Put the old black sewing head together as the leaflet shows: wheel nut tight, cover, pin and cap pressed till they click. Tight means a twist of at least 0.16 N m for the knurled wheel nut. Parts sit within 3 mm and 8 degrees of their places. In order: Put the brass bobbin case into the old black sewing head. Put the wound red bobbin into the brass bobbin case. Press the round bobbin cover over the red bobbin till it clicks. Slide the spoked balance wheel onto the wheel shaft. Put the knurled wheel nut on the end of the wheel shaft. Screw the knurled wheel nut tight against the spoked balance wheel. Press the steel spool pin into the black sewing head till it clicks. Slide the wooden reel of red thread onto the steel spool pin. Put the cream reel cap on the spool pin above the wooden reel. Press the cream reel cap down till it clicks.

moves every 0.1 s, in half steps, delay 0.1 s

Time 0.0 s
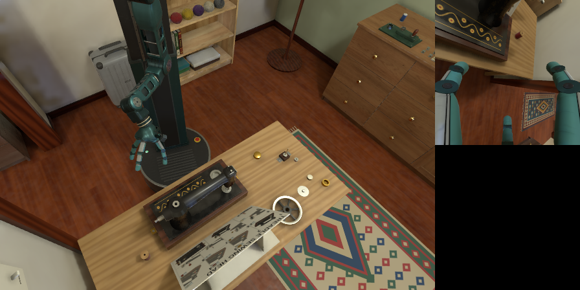C557 R431733379488570429411461477148t500416653i573542653m427542653e440688479

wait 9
R500498498
R493490487503508493500t500506500i495497500m505497500
R486478472505516485500t500512500i490494500m510494500
R477466456507526476500t500511500i490494500m510494500
R470458443510534471500t500508500i491495500m509495500
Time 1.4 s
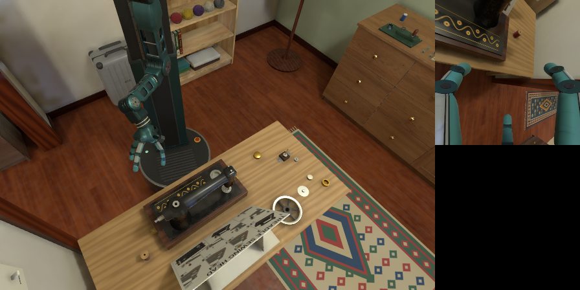C557 R429730376488572432407468483133t500425653i565537653m435537653e439689473

R464448432513544465500t500506500i491495500m509495500
R460442425514550460500t500505500i491495500m509495500
R457438421516554458500t500506500i491495500m509495500
R458440423514554460500t500507500i491495500m509495500
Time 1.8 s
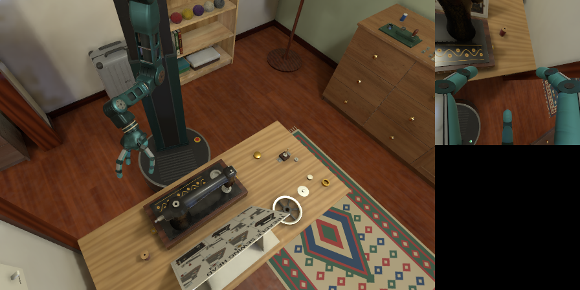C557 R421720362488582443401494512111t500433653i554531653m446531653e432687454

R463444428514548467500t500508500i490495500m510494500
R469452439511540475500t500508500i490494500m510494500
R474462452507528482500t500508500i490494498m510494498
R481472465504520489500t500508499i490494492m510494492
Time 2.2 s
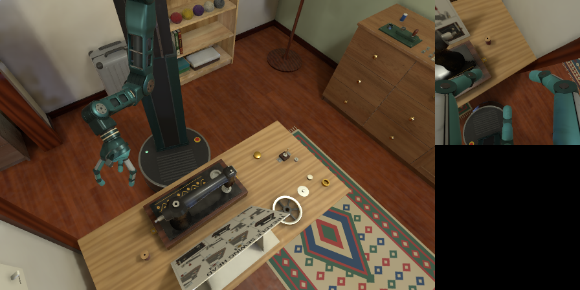C557 R413709348490589455411512544086t500443653i542524653m458524653e425681438

R488484482t500508500i490494488m510494488
R497494495502504498500t500510498i490494487m509495487
Rt500512492i496498493m503498493
Rt500512489i497499496m503498496
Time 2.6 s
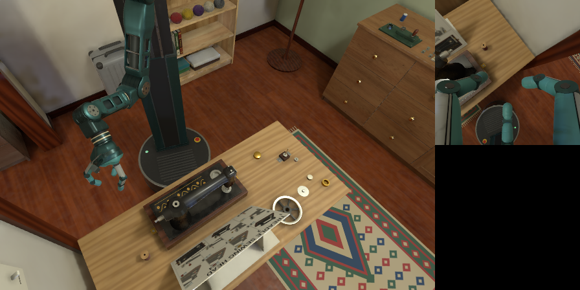C557 R411706344491590457415515550057t500455651i528516639m471517639e424680435

Rt500511488i501501500m499500500
Rt500513495i490494493m511494493
Rt500499499i499500499m501499499 B500500505
Rt500499497 B500500513
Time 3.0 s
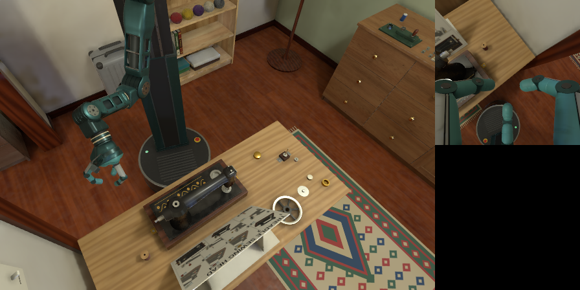C557 R411706344491590457415515550039t500471640i523514635m477514635e424680435

B500500523
R502500500 B500500533
R504500499 B500500542
B500500550
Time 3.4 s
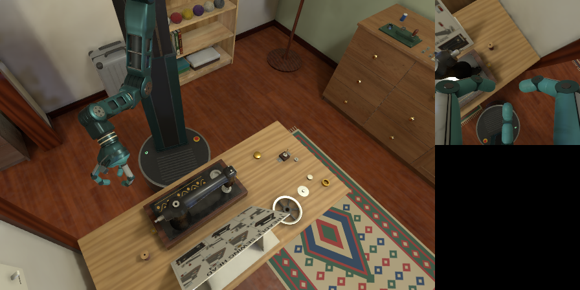C557 R422706343495590457411515543045t500469636i527515636m473515636e429680435

B500500557
R502498500 B500500564
B500500571
B500500576
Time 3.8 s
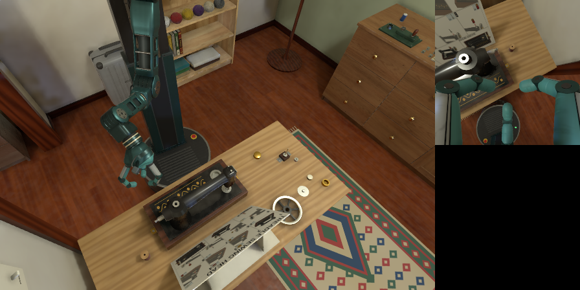C557 R448706344502590456405515528046t500469636i527515637m473515637e439680435

B500500580
B500500582
R500500502 B500500585
B500500586
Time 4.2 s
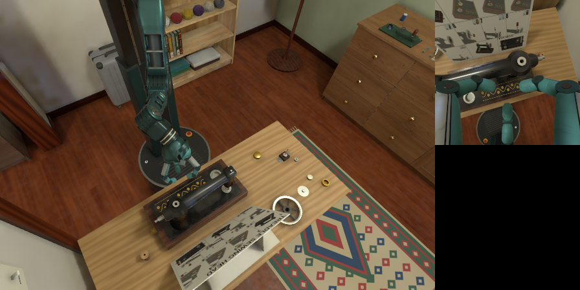C557 R481706351512590458401515505046t500469636i527515637m473515637e452680438

B500500585
B500500583
B501500582
R500500500 B501500578
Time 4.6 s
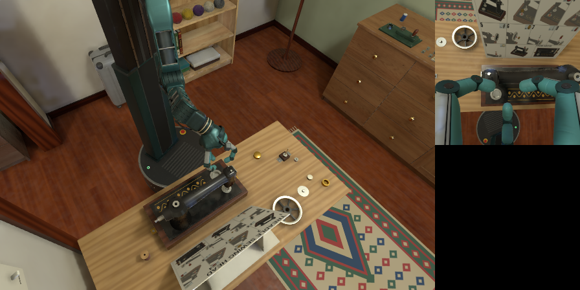C557 R513706367522590462403515481046t500469636i527515637m473515637e464680445

B500500573
B500500567
B500500561
B500500553
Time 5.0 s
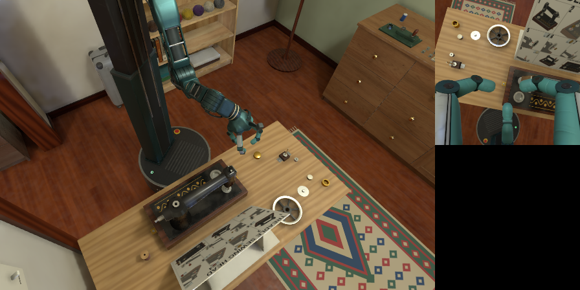C557 R537706387529590467409515461046t500469636i527515637m473515637e472680452

R500500498 B500500546
B500500537
R500500498 B500500528
R498500498 B500500518
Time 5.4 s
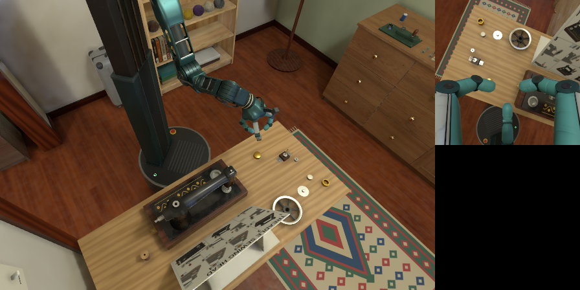C557 R549706401533590471415515450046t500469636i527515637m473515637e476680457

hold
R498500498 B505500502
B514500500
B527500501
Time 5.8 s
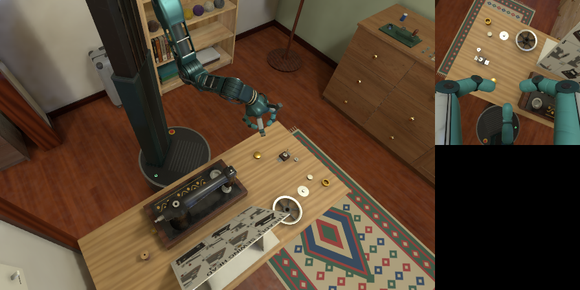C557 R552706403534590472416516448046t500469636i527515637m473515637e479680457

B539500502
B550500503
B558500504
B563500504
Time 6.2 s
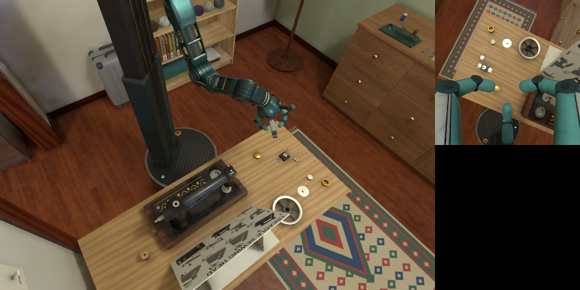C557 R569706400534590472416516448046t500469636i527515637m473515637e498680453

B566500504
B568500506
B567500505
R516514491500500502500 B562500504
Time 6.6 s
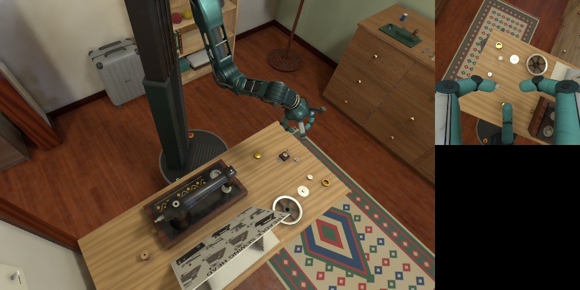C557 R595704398535590472417516447046t500469636i527515637m473515637e527679449

B556500503
B548500503
B537500502
B524500502
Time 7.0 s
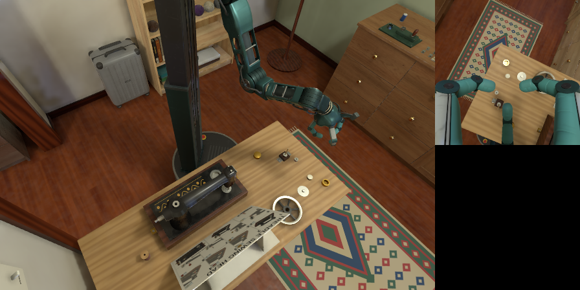C557 R622707394534590473417514446046t500469636i527515637m473515637e548679445

B512500501
hold
hold
hold
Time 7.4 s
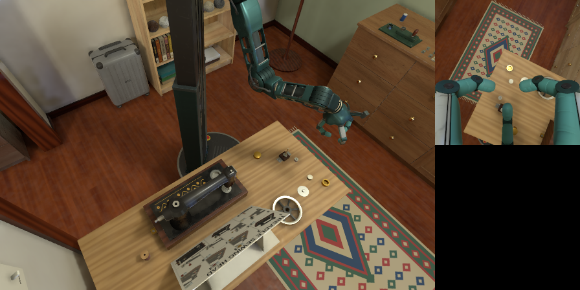C557 R624706394534590473417515446046t500469636i527515637m473515637e550679445

hold
hold
hold
hold
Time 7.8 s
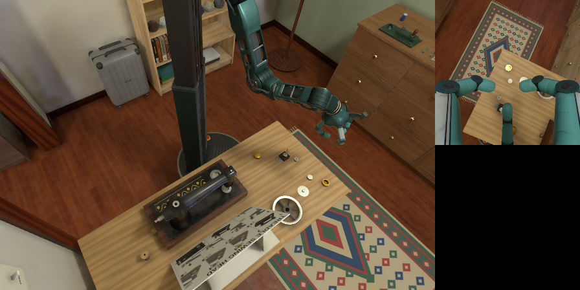C557 R625706395534590472417515446046t500469636i527515637m473515637e551679445

hold
hold
hold
R506506501
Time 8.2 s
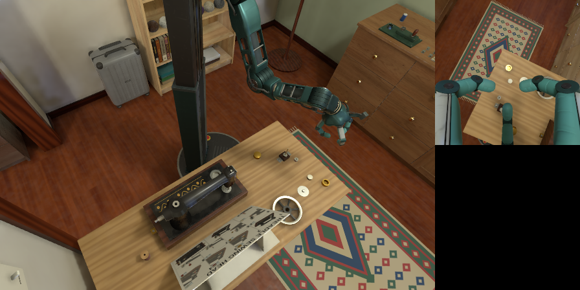C557 R624706393535590473417515446046t500469636i527515637m473515637e551679445

R507512503e491512504
R506522501e491524504
R502534498e489538504
R501544496e489546504
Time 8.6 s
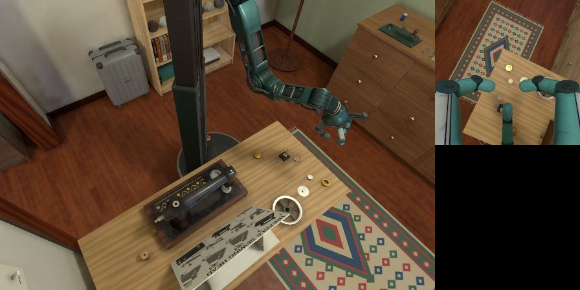C557 R625708394534590473417515446046t500469636i527515637m473515637e551683445

R501554494e489550506
R501560496e489550506
R504554497e489550506
R504548499e491550504
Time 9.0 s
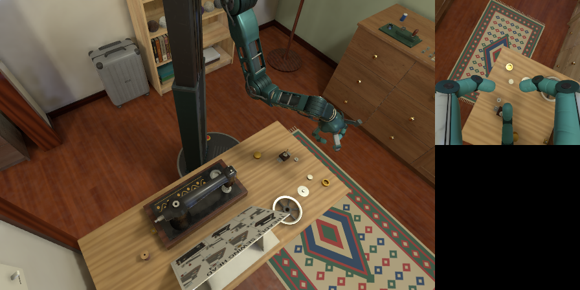C557 R624719394534590473417515446046t500469636i527515637m473515637e550692446

R504548499e491550504
R504546499e491550504
R502550498e491550504
R502550498e491550504
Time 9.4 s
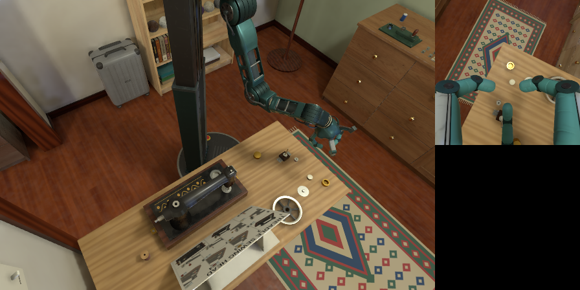C557 R625728394534590473417515446046t500469636i527515637m473515637e550701446

R502550498e489550504
R504546499e491548504
R504546499e491548504
R504548499e491548504
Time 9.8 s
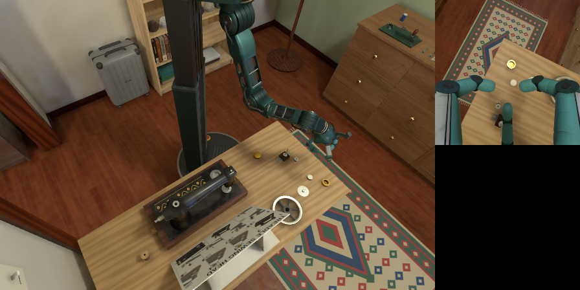C557 R625738394534590473417515446046t500469636i527515637m473515637e550711446

R502546498e491548504
R502546498e491548504
R502544498e491548504
R504544499e493548504
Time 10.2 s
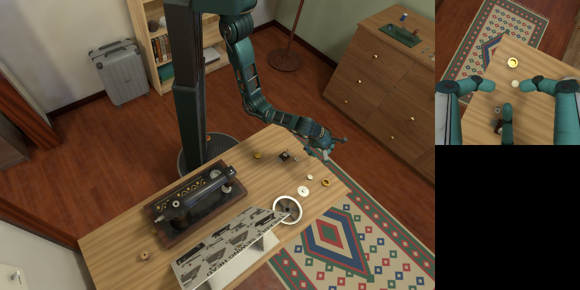C557 R625747394534590473417515446046t500469636i527515637m473515637e550720446

R504538497e494546501
R504528497e494538501
hold
hold
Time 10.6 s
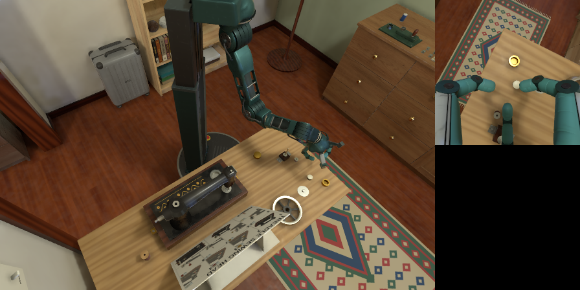C557 R625753394534590473417515446046t500469636i527515637m473515637e550727445

R502504500
hold
hold
R512504487508516498500
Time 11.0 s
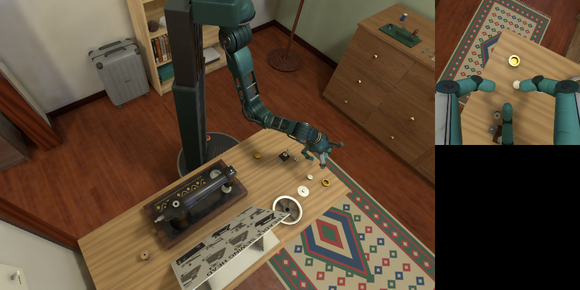C557 R625753394534590473417515446046t500469636i527515637m473515637e550726445

R521502475515532495500
R531502463523550493500
R538508455527564492500
R539528453531578492500
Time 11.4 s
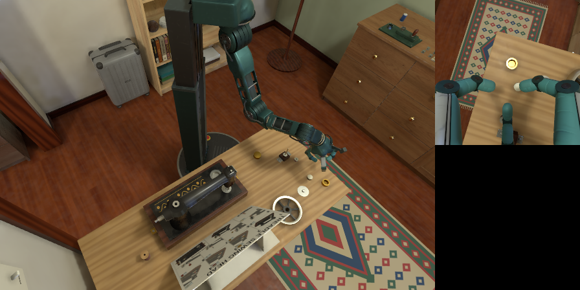C557 R629753389531592475407523471046t500469636i527515637m473515637e555724442

R538550455532586489500
R530566465529578492500
R521570475521566494500
R515564485515548495500
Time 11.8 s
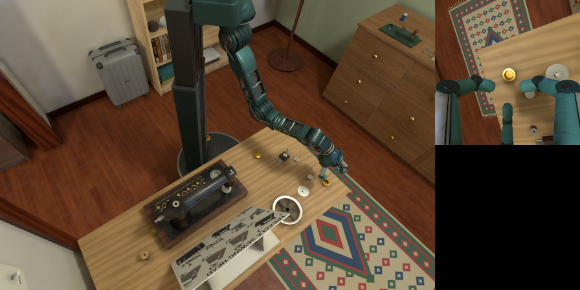C557 R635762381523595481409528530046t500469636i527515637m473515637e560720441

R508554490510532498500
R505534495504518499500
hold
hold
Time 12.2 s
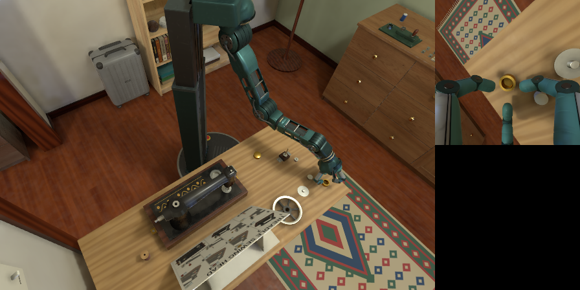C557 R636771379521596483418527550046t500469636i527515637m473515637e562720441

hold
hold
hold
R503506495
R505510495
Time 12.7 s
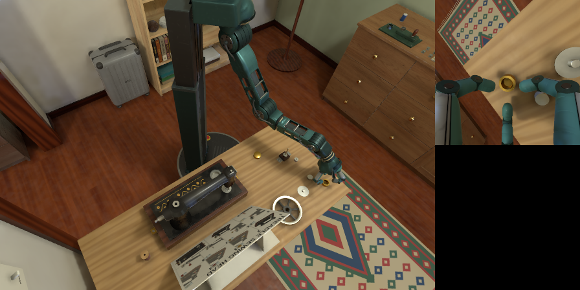C557 R636771380521596482418527550046t500469636i527515637m473515637e562720441

hold
R505508497
hold
hold
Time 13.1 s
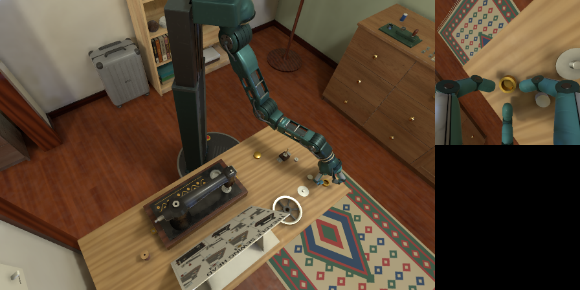C557 R637772379521596482418527550046t500469636i527515637m473515637e562719441

R505508497507500507500
R507512494513500516500
R510514490517500523500
R510518490519500525500
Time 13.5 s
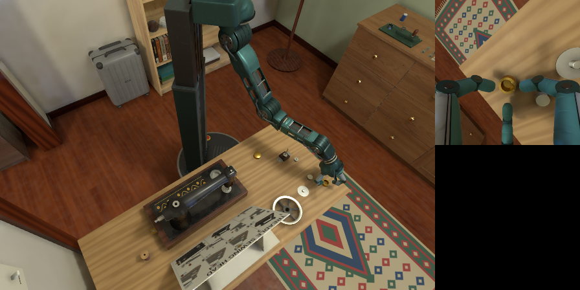C557 R637773379512599490416516552046t500469636i527515637m473515637e568713436

R512518489519500521500
R510522490514500518500
R509524492
R507524496503500504500
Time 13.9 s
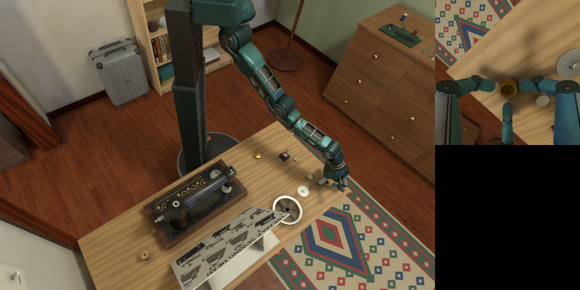C557 R638776378500600499415501553046t500469636i527515637m473515637e577699428

R505522497
hold
hold
hold
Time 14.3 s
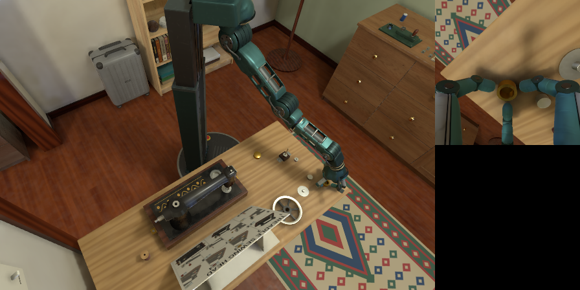C557 R637777378500600500415500553046t500469636i527515637m473515637e578698428

hold
hold
R511508492
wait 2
R509510494
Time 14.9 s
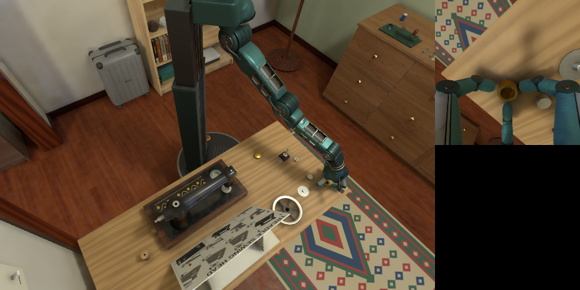C557 R638777378500600500415500553046t500469636i527515637m473515637e578697427

hold
Rt500501500i498499500m502499500
Rt500503500i496497500m504497500
Rt500503500
Rt500504500i496497500m504497500
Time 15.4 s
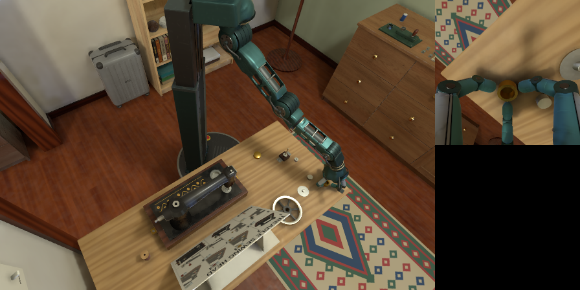C557 R638777378500600500415500553039t500471636i524514637m476514637e578697427

Rt500505500i496497500m504497500
Ri496497500m504497500
Rt500503500i496497500m504497500
Rt500499500i499500500m501500500
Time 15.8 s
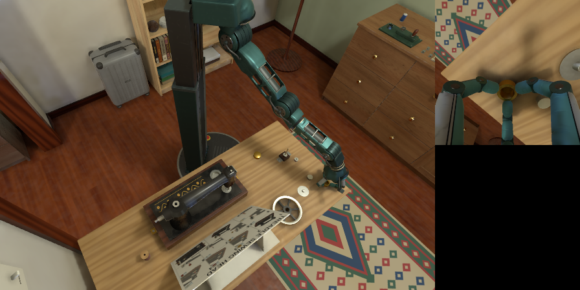C557 R638777378500600500415500553031t500475637i520512637m480511637e578697427

Rt500501498i496498497m504498497
Rt500502498i495497496m505497496
R509508494t500503499i495497497m505497497
R507496494498498502500
R507484494493494506500t500504499i495497498m505497498
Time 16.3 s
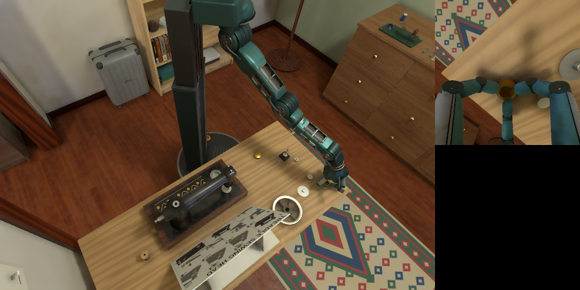C557 R638776378500600499415500552029t500475636i519511636m481511636e578698428

R504476497484484509500t500505498m506496497
R498478500476474513500t500505497i494496496
R489476504467468519500t500506497i493496496m507495496
R482470504460464523500t500506496m508495495
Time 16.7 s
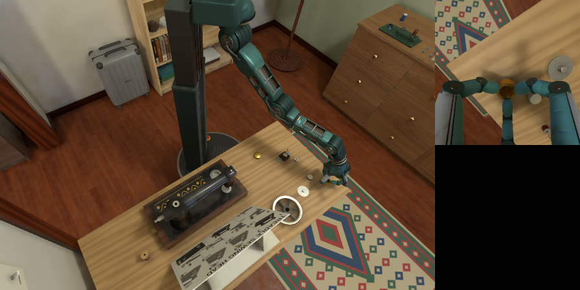C557 R636770378492598482407500538029t500475636i519511636m481511636e574707435

R473466506452458526500t500507496i492495495m509495495
R464462505449454529500
R456460507446450538500
R450458506448448545500
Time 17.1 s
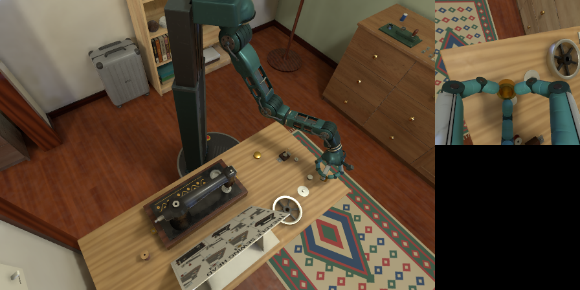C557 R628762379485582446401487508029t500475636i519511636m481511637e566720447

R440458506452444557500
R434460505458440566500
R428464507459438570500
R422468506459438568500
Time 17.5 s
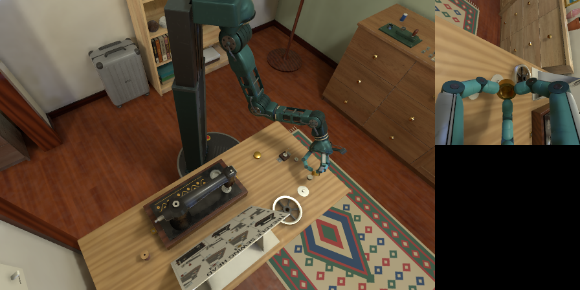C557 R614752380486553416419445479029t500475636i519511636m481511637e555728456

R416474507460438565500
R415478505462440563500
R417484505466442562500
R419488502470444561500
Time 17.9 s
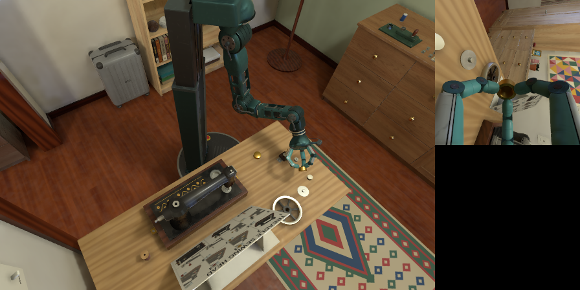C557 R596746381508526404465410473029t500475636i519511636m481511637e535735467

R423492504473446559500
R425496503477448556500
R427500505479450555500
R431502504482454553500
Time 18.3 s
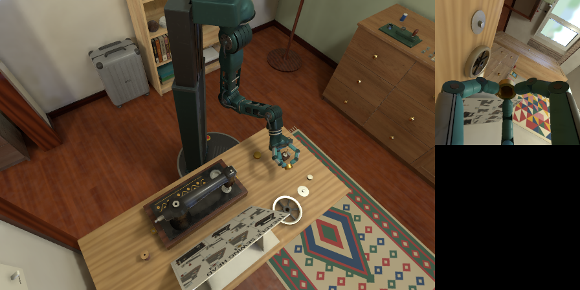C557 R580744382536519409512402484029t500475636i519511636m481511637e520736478

R435504503484456552500
R437506503486458552500
R437508503490458551500
R439510502492460551500
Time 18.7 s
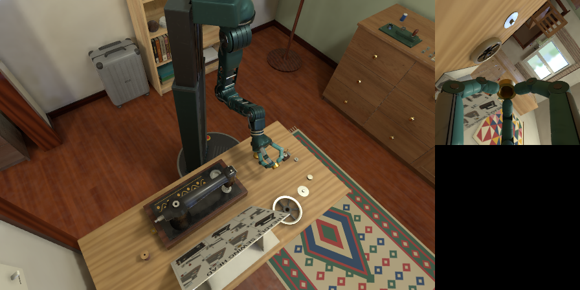C557 R567744384555528421549413503029t500475636i519511636m481511637e518735485

R439512502492460551500
R437512503494458552500
R435514501497456554500
R433516502498454558500t500507495i493495496m508494494
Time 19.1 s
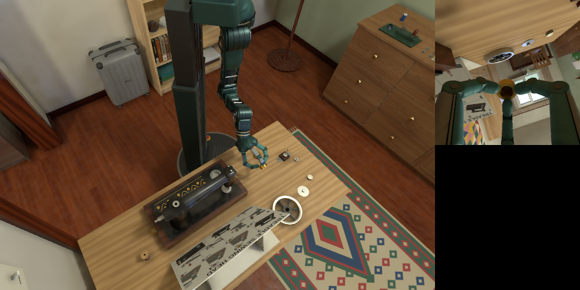C557 R553747385563547438573436525029t500475636i519511636m481511637e522735485

R431518500500452561500
R427518501503450565500
R423520502506446568500
R421522504509444572500
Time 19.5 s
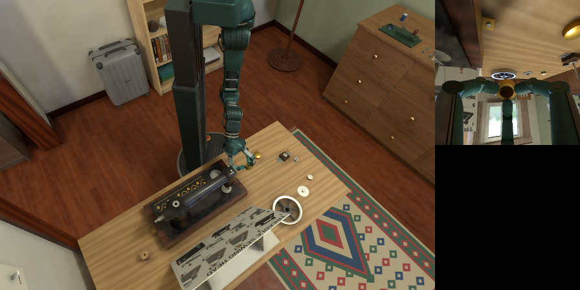C557 R537751386554574460580470553029t500475636i519511636m481511637e524736475

R423522504513446571500
R427520503514448569500i493495496m508494495
R435514501516454560500i493495496m508494495
R447508503519460551500i493495496m508494495
